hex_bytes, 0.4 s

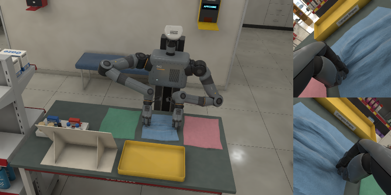R 64 1183 1464, 1 100 -1, -11 -1 -99, 0, tips 16 43 121, 24 52 125, 6 58 123, -13 50 121. L 247 1185 1442, -1 100 -1, 14 1 99, 0, tips 14 -40 121, 23 -46 123, 6 -56 122, -13 -48 121. Base. Camera 1200, 2 55 84, 100 -4 0

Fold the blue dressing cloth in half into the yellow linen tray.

80082D783800800800FFF8008127FE8008008008008008008008008008047CB789800800800FFF800800800800800800800800800800800800800800800
